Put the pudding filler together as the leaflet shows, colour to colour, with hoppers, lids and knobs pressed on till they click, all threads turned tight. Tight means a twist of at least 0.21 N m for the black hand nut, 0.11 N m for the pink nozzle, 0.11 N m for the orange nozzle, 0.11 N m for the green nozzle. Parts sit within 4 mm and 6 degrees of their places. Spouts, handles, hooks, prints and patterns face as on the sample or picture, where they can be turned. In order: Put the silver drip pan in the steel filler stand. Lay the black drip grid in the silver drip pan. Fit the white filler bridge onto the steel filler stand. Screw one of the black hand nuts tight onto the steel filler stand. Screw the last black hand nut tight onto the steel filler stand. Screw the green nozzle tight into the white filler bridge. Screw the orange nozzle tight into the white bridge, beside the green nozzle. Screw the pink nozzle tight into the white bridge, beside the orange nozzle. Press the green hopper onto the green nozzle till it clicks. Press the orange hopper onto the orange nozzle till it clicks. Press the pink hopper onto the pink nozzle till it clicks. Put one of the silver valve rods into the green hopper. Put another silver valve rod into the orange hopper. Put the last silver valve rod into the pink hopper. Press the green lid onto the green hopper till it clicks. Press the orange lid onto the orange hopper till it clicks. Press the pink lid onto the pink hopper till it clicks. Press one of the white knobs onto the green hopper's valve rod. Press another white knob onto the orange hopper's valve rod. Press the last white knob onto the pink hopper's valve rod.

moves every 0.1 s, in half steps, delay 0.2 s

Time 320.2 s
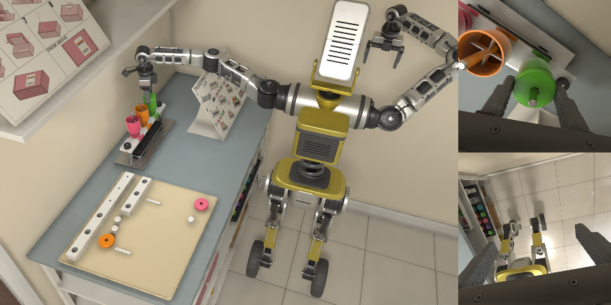C545 R658715597500600500595500470110e699674540 L413766601500600500496500600056e485716601

hold
hold
L500498500
L500488500
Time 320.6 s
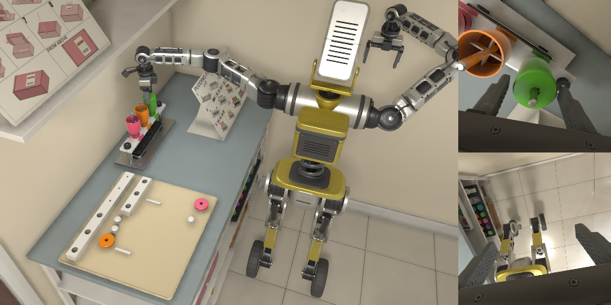C545 R658715597500600500595500470110e699674540 L413767601500600500496500600068e485717601

L500480500
L500480500
L499482498
L499490498
